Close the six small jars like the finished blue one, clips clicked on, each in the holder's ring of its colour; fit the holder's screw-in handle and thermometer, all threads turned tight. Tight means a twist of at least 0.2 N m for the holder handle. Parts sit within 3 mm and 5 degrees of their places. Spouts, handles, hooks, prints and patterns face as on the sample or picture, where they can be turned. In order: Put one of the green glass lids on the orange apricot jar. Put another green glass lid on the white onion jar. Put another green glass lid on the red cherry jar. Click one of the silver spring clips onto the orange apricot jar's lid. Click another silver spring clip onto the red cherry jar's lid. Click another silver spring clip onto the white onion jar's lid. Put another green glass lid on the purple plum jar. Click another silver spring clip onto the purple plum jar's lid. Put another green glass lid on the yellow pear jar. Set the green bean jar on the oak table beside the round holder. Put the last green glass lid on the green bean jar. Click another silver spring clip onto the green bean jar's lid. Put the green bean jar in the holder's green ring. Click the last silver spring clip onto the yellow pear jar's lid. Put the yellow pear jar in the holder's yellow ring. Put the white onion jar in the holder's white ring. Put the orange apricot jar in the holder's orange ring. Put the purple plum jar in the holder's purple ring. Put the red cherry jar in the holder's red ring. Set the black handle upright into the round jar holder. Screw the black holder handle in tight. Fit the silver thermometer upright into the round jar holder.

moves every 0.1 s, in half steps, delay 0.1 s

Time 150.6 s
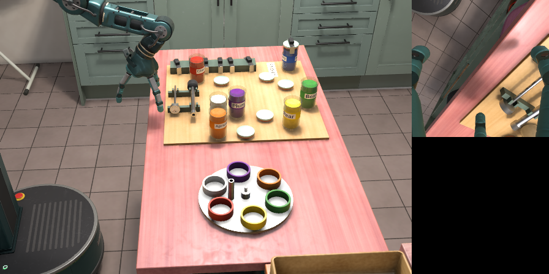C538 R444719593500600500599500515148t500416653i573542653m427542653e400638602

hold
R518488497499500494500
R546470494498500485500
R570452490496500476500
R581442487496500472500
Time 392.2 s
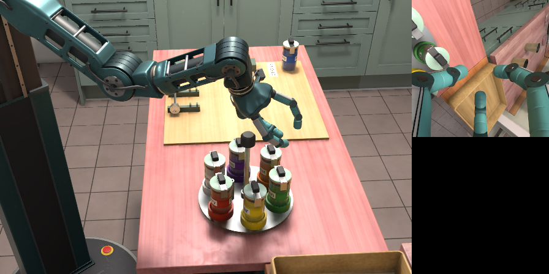C538 R539673484569572489547444432043t500470652i526515652m474515652e447641494

R493538616504448498500
R486538616506450499500
R478540614507450500500
R470538611508450498500
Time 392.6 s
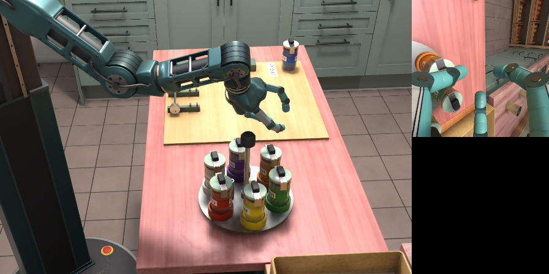C538 R537681510568571518569445454043t500470652i526515652m474515652e446644501

R463540609508450498500
R454538608511450497500
R449538605513452499500
R440540599513454499500
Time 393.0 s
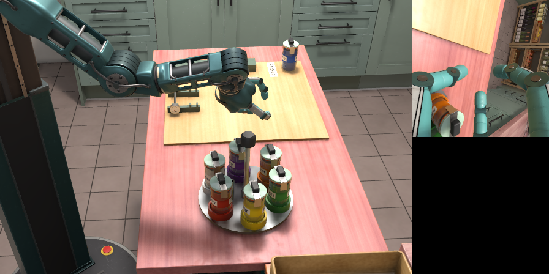C538 R528690535557568547582446478043t500470652i526515652m474515652e444648508

R433538595514454500500
R425540590516456501500
R419540584516458501500
R413540575515460502500
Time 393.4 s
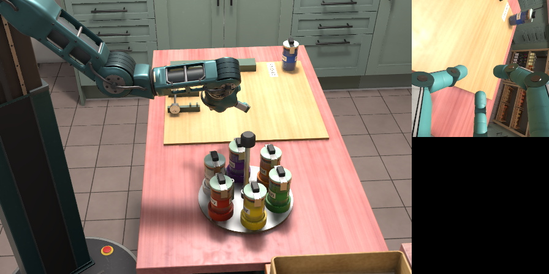C538 R512699556537561570585447501043t500470652i526515652m474515652e440652513

R407542569516460505500
R402544559516464505500
R398548550516468508500
R398550535514474508500
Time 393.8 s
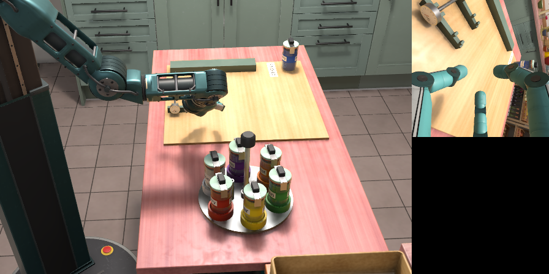C538 R490708571513552584584449519043t500470652i526515652m474515652e434657518

R402550524510480511500
R424540512507488511500
R451528503504494509500
R471520498
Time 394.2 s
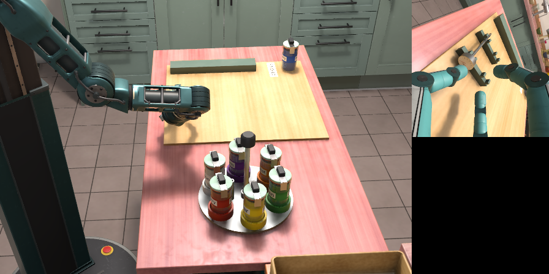C538 R471717575499547588585453526043t500470652i526515652m474515652e425662519

R480514497500498504500
R489508498
hold
hold
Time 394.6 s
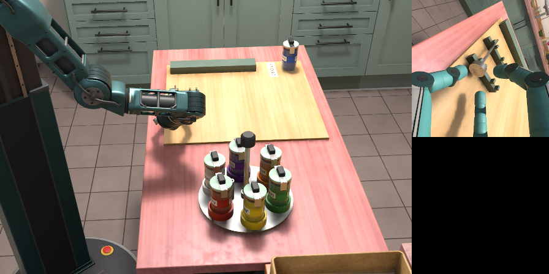C538 R468720575496547588585456527043t500470652i526515652m474515652e423664519

hold
R500512523
R498522544
R498522544
R500516531
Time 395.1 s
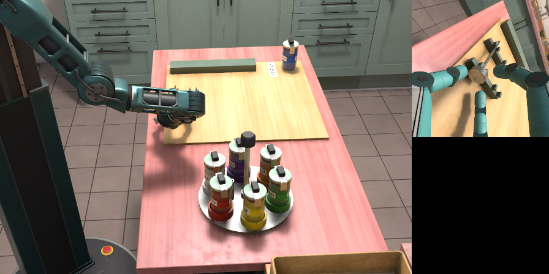C538 R467723581496547588585456527043t500470652i526515652m474515652e425662521

R499512521
R500506512
R500502504
hold
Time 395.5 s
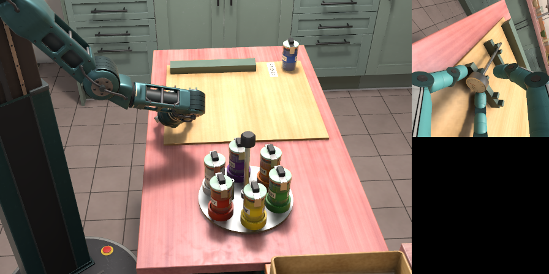C538 R467725585496547588585456527043t500470652i526515652m474515652e427661524

hold
Rt500505500i496498500m504497500
R500500500
Rt500505500i496498500m504497500
Rt500505500i496498500m505497500
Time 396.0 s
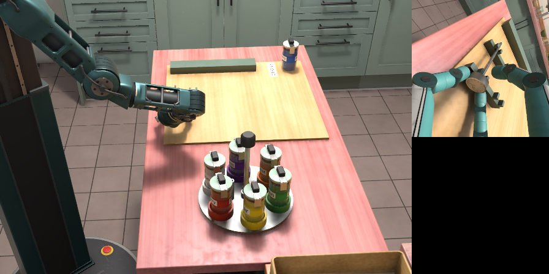C538 R467725585496547588585456527036t500474652i523513652m477513653e427660524

Rt500499500i496498500m501500500
Rt500501500i499500500m502499499
Rt500506498i495497498m507496497
Rt500511496i491495495m512493494
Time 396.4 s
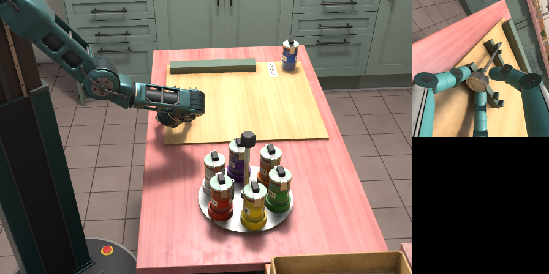C538 R467725585496547588585456527032t500475653i520511652m478513653e427660524

Rt500512495i489493494m514492493
hold
R500490500t500507497i497498499m509495496
R500474500i499499500m508495497
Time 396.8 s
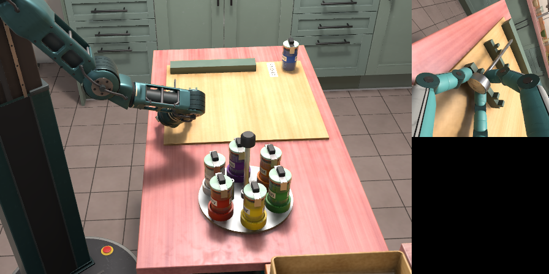C538 R467725585496547588585456527025t500478652i515509649m480511651e427660524

R498458499m508495497
R498444499m508494497
R498454499500500500500
R500478500i497498498m509494496
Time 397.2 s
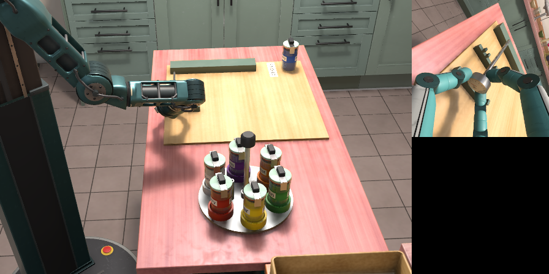C538 R467715585497547588585456527026t500478652i516509650m480512652e423663523

Rt500508497i496497498m510493495
Rt500509496i494497497m512492494
Rt500510496m512491494
R500498500m512491494
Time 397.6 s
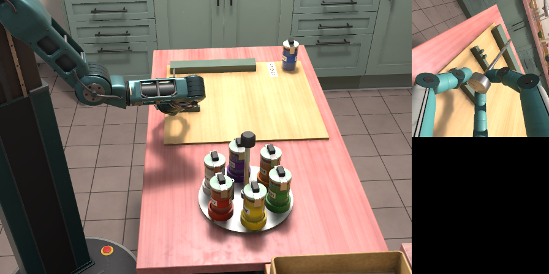C538 R467714585496547588585456527025t500478652i515509650m480511652e422664523

R501496498501500498500m512491494
R510482495503498483500m512491495
R523464486506498468500m512491495
R536454476500496458500m511491495
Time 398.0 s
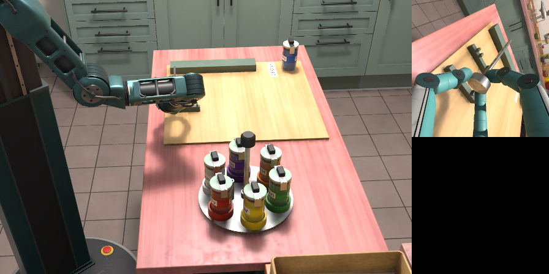C538 R469711584500546589581448527025t500478652i515509650m480511652e421664522

R546452468495494452500m512491494
R552450462489494450500t500508497i497498499m509492495
R553452457483496452500t500509496i496497498m511491494
R552454455478496453500i497498499m509491495
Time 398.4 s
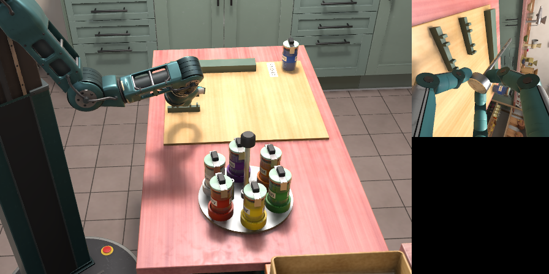C538 R480701577513548587557425533025t500478652i515509650m480511652e418666520

R550456454476496455500i496497498m510491494
R551456449474496455500t500510496i495496497m511490494
R547456447473494457500i495496497m511490494
R543456442470494458500i495496498m511490494
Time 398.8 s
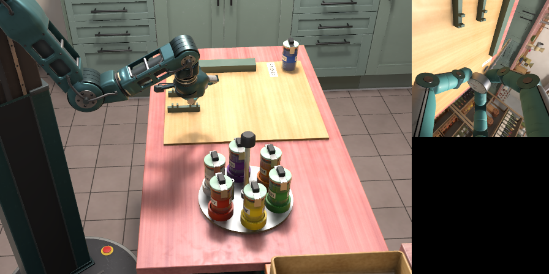C538 R491691566528557577528418550025t500478652i515509650m480511652e419666519

R540458440468494461500i496497498m511490494
R538460436467494463500i496496498m511490494
R536460435464492463500i496496498m511490494
R532460433463492465500i496497498m511490494
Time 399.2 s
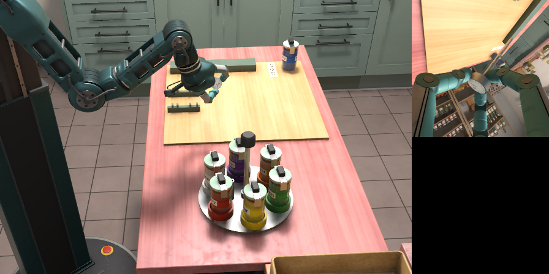C538 R501682552542564565501428570025t500478652i515509650m481511652e420665518

R529458431462492467500i496497498m511489494
R525460426460492470500i497497498m510490495
R522460424457492471500i497497498m510490495
R517460421456490472500t500510496i497497498m509490495
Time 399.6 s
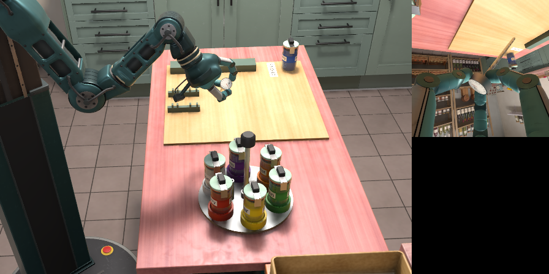C538 R507674536554569548481454587023t500478651i515508650m481511651e420665517

R513460419455488477500i497497498m509490494
R510460416454488479500i495496497m507491495
R506460414453488480500i494495497m506492496
R500460410453488485500i493495497m506493497
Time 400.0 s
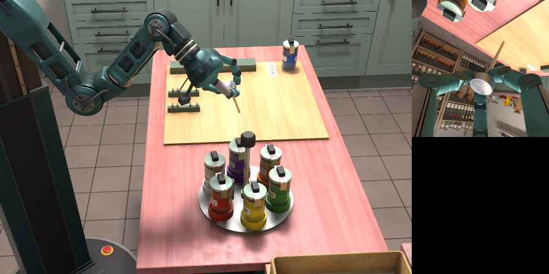C538 R510665517563572529467490594020t500482650i517510650m485509650e419666515

R495460407453486489500i493495497m506493497
R489460404453484496500t500506497i493494497m506493497
R487466407456484503500i493494497m505493497
R492504434470486510500i493494496m505493496
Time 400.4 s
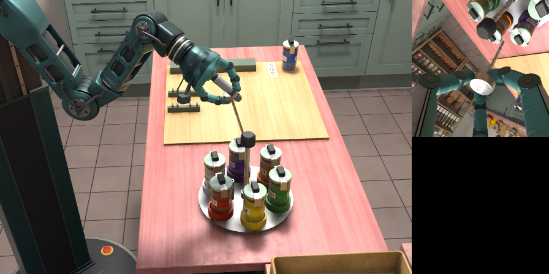C538 R509656496565575511457525587020t500482650i516509650m485509650e419666510

R495552466486492515500i493494496m505494496
R497586489i493494496m505494497
R498598499t500503499i497496499m501497500
R497580501500500500500i497496499m501497500
